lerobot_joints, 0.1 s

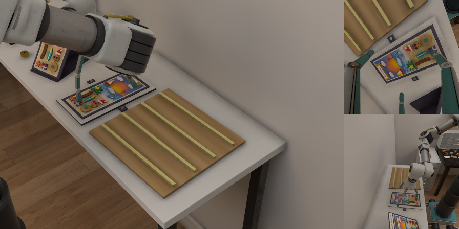R joints 56 3 -101 91 44 -80 -27, 462 167 50, 20 1 -98, -54 83 -10, 175, tips 0 -96 200, 83 48 200, -83 48 200. Torso joints 533. Base. Camera -70 -912 925, 45 62 -65, 81 -59 0
{"j1.pos": 56.2, "j2.pos": 2.9, "j3.pos": -100.8, "j4.pos": 90.7, "j5.pos": 43.7, "j6.pos": -80.3, "j7.pos": -27.2, "grip.pos": 100, "thumb_x.pos": 0.0, "thumb_y.pos": -96.4, "thumb_z.pos": 199.7, "index_x.pos": 83.1, "index_y.pos": 47.8, "index_z.pos": 200.3, "middle_x.pos": -83.5, "middle_y.pos": 48.2, "middle_z.pos": 199.7, "t1.pos": 532.8, "forward.pos": 0.0, "left.pos": 0.0, "turn_left.pos": 0.0}

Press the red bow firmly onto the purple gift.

{"j1.pos": 55.9, "j2.pos": 3.1, "j3.pos": -101.6, "j4.pos": 91.6, "j5.pos": 41.6, "j6.pos": -80.6, "j7.pos": -25.7, "grip.pos": 100, "thumb_x.pos": 0.0, "thumb_y.pos": -96.3, "thumb_z.pos": 199.7, "index_x.pos": 85.2, "index_y.pos": 50.7, "index_z.pos": 199.1, "middle_x.pos": -83.7, "middle_y.pos": 48.4, "middle_z.pos": 199.5, "t1.pos": 532.6, "forward.pos": 0.0, "left.pos": -0.1, "turn_left.pos": 0.0}
